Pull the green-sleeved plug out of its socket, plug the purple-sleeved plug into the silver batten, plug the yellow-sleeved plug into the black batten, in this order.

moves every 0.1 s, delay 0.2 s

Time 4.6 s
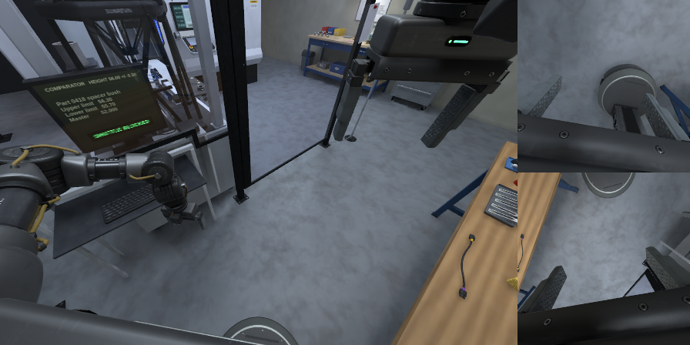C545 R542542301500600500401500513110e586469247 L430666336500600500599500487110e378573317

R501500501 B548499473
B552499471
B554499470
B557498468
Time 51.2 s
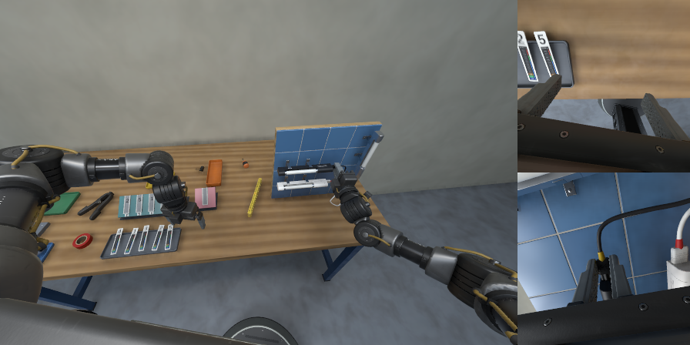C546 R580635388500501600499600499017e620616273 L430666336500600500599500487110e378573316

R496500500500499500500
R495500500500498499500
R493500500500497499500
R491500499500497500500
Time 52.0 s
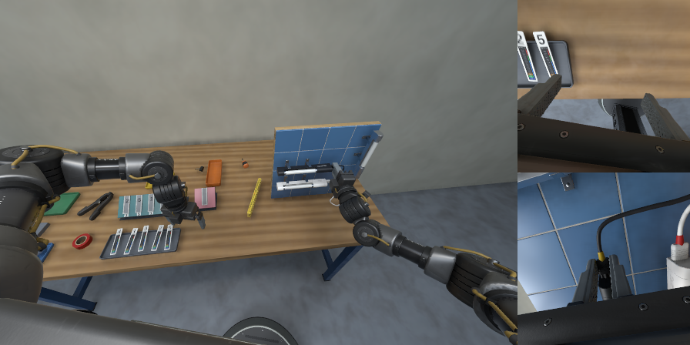C546 R577635388497500600500600500017e619616274 L429666336500600500599500487110e377573316

R482500499
R480500498
R481500498 L496501500
R479500498
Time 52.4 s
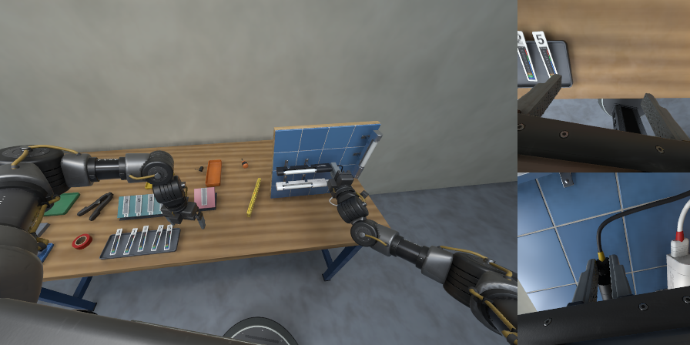C546 R575635388498500600500600500017e617617274 L429666336500600500599500487110e377573317

R496498500500500500500 B500500500
R496499500500498500500
L496501500
hold
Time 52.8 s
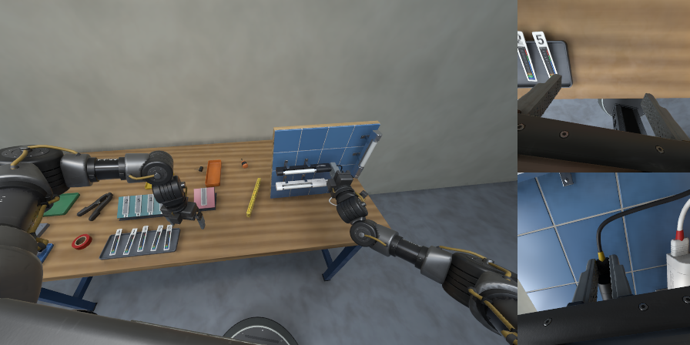C546 R576635388498500600500600500017e618617274 L429666336500600500599500487110e377573316

R495499500500499500500
L501500500
R496500500
R498500500500498500500
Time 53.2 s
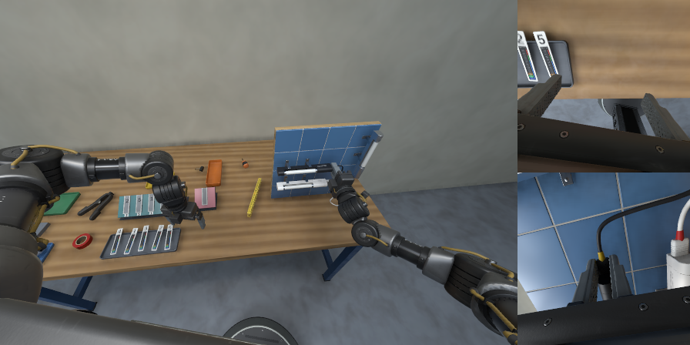C546 R576635387497500600500600500017e618617274 L429666336500600500599500487110e377573317

R501500501
R501500501500498500500 L499500500
hold
hold
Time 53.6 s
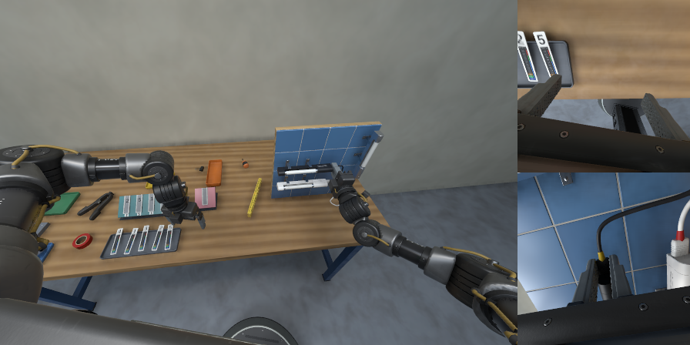C546 R577635388496500600500600500017e620616274 L430666336500600500599500487110e378573317

L500500500
hold
R501500501500500500500
R502500500500502500500
R502500500499504500500
hold
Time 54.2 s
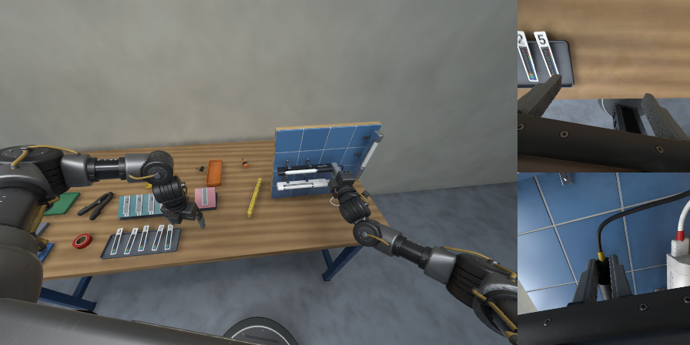C546 R577635388496500600500600500017e620617274 L430666336500600500599500487110e378573317

hold
R500500500500501500528
R499500500
hold
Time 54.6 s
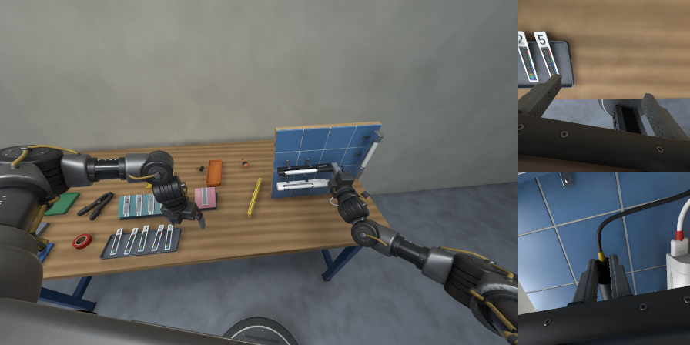C546 R577635388499501600500600499017e619617274 L430666336500600500599500487110e378573317

R499500499
R499500491
R500500482
R501499471
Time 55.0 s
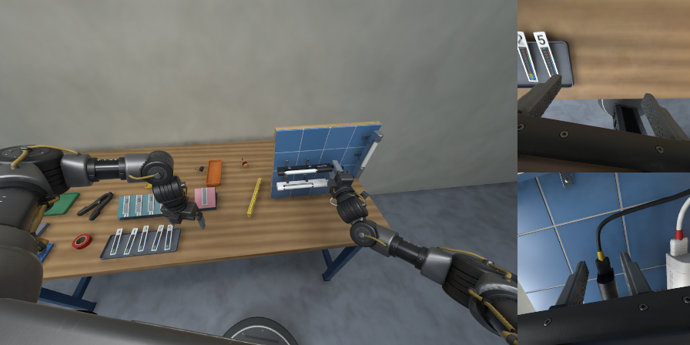C546 R576635386499501600500600499045e619618273 L430666336500600500599500487110e378573316

R500499464500500500540
R500500457501500500540e514503476
R500500454501500500540e514503475
R500500457500500500540
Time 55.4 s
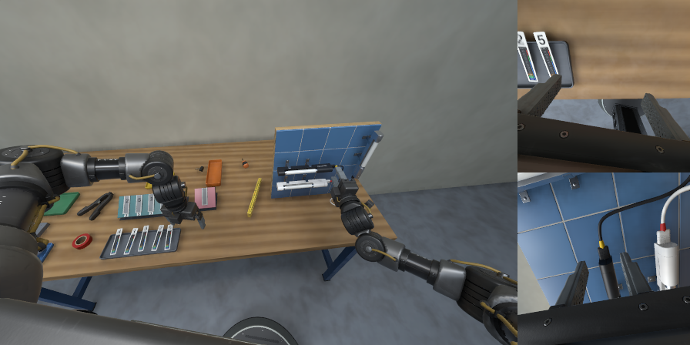C546 R576635372499501600500600499053e624619265 L430666336500600500599500487110e378573316

R500500464500500500540
R500500474501500500528
R500500482
R500500491
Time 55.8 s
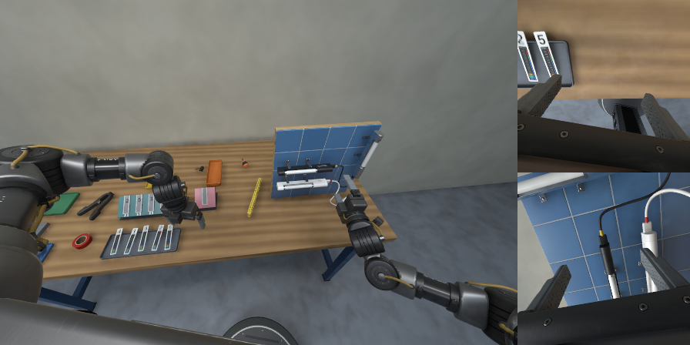C546 R576634358499501600500600499110e628620256 L430666336500600500599500487110e378573317

hold
hold
hold
hold
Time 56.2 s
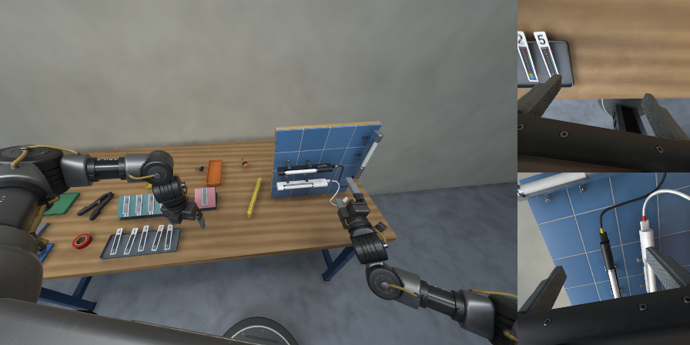C546 R576634355499500600500600500110e628621254 L430666336500600500599500487110e378573316

hold
hold
hold
hold
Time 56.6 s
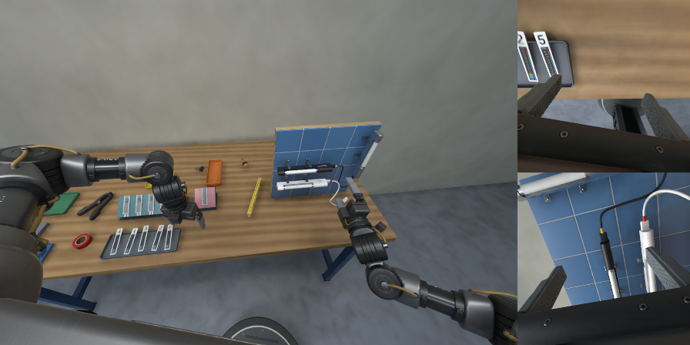C546 R576634355499500600500600500110e628621255 L430666336500600500599500487110e378573316

hold
hold
hold
hold
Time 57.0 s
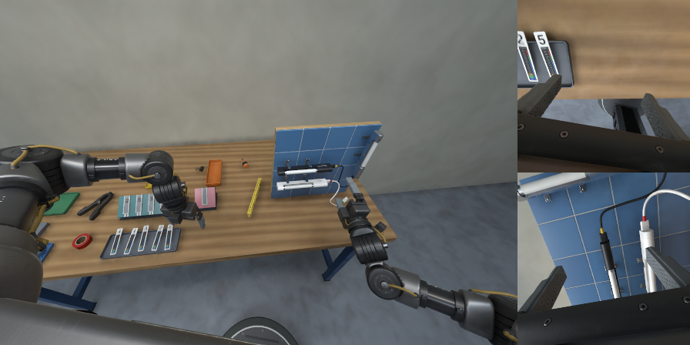C546 R576635355499500600500600500110e628621254 L430666336500600500599500487110e378573316

done
